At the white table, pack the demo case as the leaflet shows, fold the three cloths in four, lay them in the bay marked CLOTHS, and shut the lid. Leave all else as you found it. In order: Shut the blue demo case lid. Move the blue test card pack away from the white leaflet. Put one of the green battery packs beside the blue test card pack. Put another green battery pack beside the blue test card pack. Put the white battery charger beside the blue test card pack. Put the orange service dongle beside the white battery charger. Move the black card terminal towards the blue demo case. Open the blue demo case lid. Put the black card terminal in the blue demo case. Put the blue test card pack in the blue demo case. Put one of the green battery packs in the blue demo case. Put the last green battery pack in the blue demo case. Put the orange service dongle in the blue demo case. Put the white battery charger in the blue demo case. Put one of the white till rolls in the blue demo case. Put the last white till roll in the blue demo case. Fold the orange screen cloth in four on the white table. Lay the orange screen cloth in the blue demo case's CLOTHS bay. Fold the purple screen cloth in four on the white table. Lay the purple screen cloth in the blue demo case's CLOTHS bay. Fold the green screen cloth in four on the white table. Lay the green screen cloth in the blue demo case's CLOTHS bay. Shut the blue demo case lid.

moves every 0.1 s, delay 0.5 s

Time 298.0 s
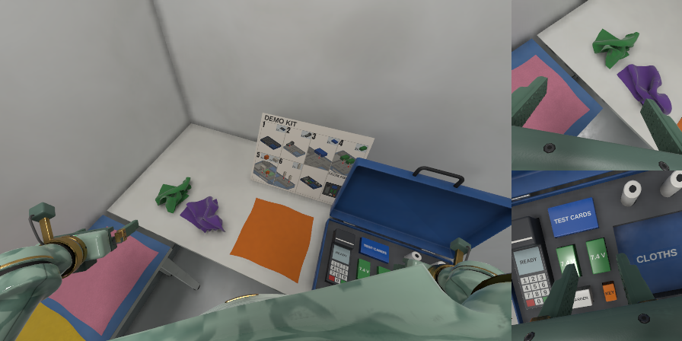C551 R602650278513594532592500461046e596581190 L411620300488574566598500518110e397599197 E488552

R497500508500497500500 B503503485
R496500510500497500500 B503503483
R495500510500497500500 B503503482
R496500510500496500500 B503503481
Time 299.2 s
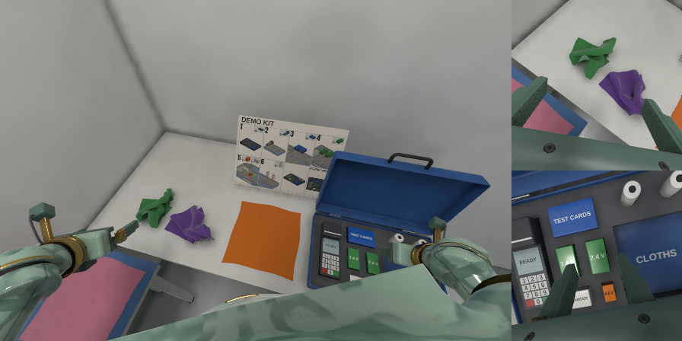C551 R597650290509594533597500475046e603587201 L411620300488574566598500518110e398599196 E488552

R492500512500495500500 B504504476
R492500512500495500500 B504504476
R492500512500495500500 B504504476
R492499511500495500500 B504503477
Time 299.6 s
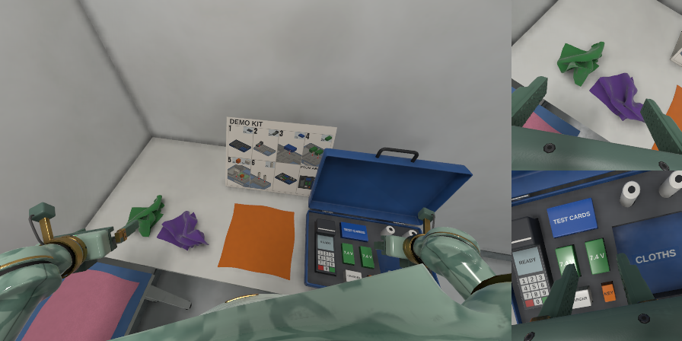C551 R594650295506594534598500481046e605589206 L411620300488574566598500518110e398599196 E488552

R492499511500496500500 B504503477
R491500511500496500500 B505504476
R491500511500495500500 B505504476
R491499510500495500500 B504503477
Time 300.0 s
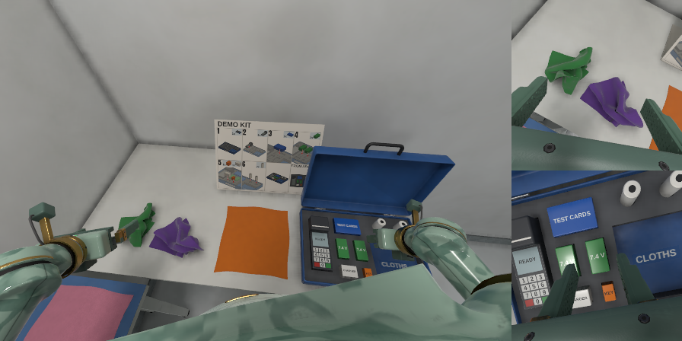C551 R591650300504594534599500488046e606591211 L411620300488574566598500518110e397599197 E488552

R491499509500496501500 B503503478
R492500509500496501500 B504504478
R492500509500495500500 B504504479
R491499509500496500500 B504503480
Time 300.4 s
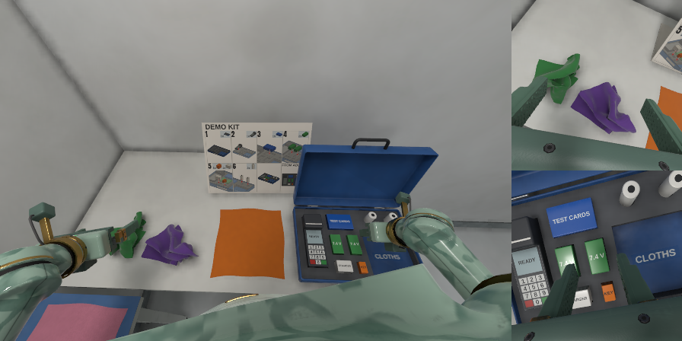C551 R587650306502594534600500496046e608593218 L411620300488574566598500518110e398599196 E488552

R491500508500496500500 B503503480
R493500507500496500500 B503503481
R493499507500497500500 B503502482
R492499507500497500500 B503502483
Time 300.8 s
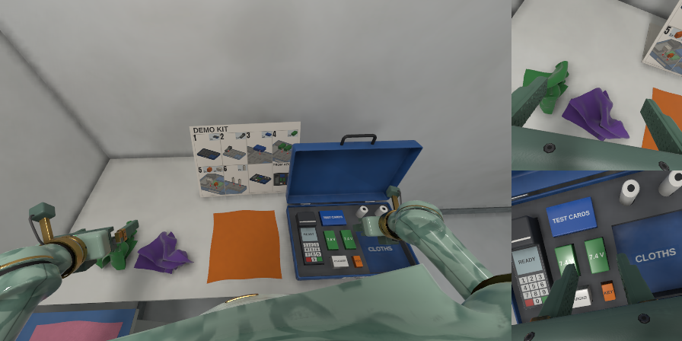C551 R583650310499594534600500503046e608595224 L411619300488574566598500518110e397599196 E488552

R493500507500497500500 B503503485
R494500505500497500500 B503503486
R494499504500497500500 B502502487
R494500504500498500500 B502501488
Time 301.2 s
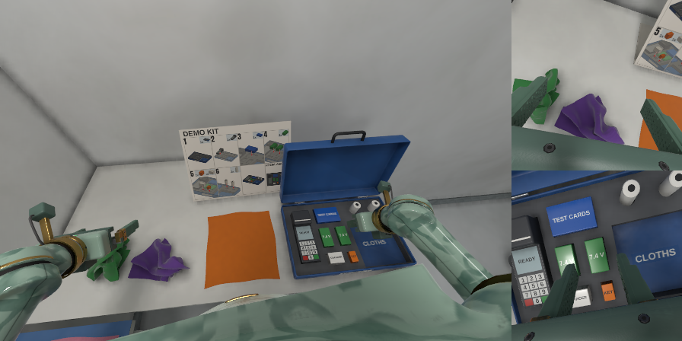C551 R580650314497594534600500509046e608596228 L411620300488574566598500518110e397599196 E488552

R495500504500498500500 B502501489
R496500504500498500500 B502502491
R496500503 B501502493
R497499502500499500500 B501501494
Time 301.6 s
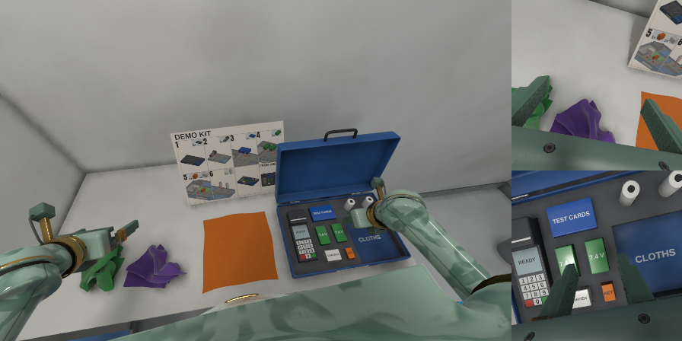C551 R577650316496594534599500513046e608597231 L411620300488574566598500518110e397599197 E488552

R498499501 B501500495
R499500501500499501500 B501500496
hold
hold
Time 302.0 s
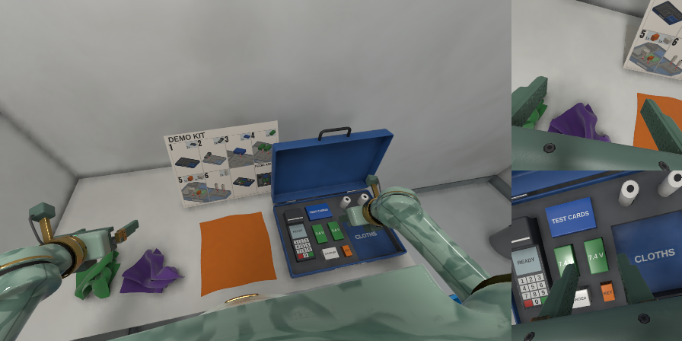C551 R575650318495594534599500517046e607598234 L411620300488574566598500518110e397599197 E488552

hold
hold
hold
hold
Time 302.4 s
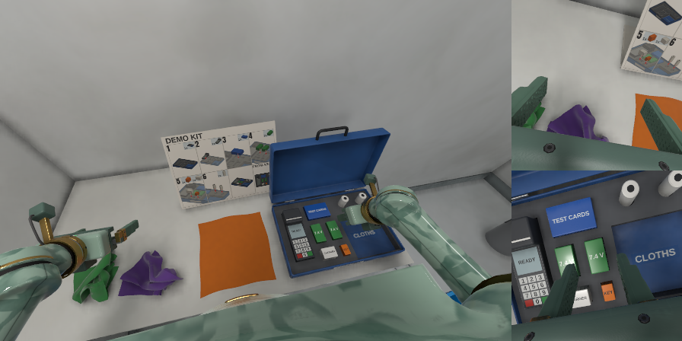C551 R574650319493594534598500518046e607598235 L411620300488574566598500518110e397599197 E488552

E510510
E530530
E546546
E545545
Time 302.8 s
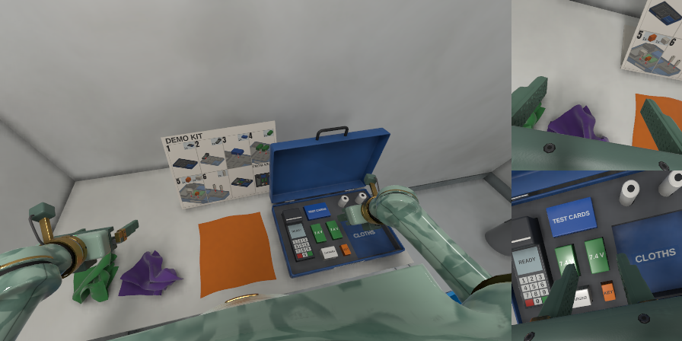C551 R574650319493594534598500518046e607598235 L411620300488574566598500518110e397599197 E488552

hold
hold
hold
hold
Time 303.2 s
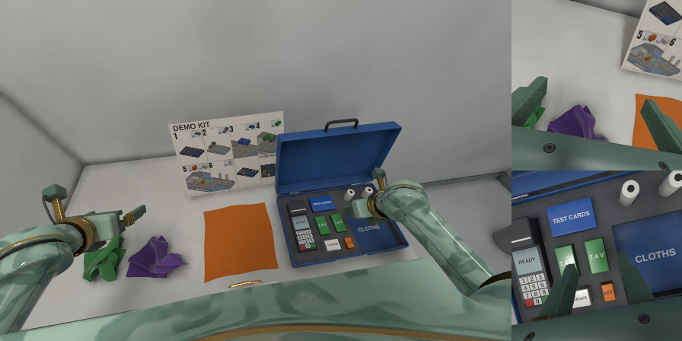C554 R578649316495594534599500514046e607598231 L414619304491574566599500514110e396598202 E491554

hold
hold
hold
R496500501499498499500 L502502500499502501497
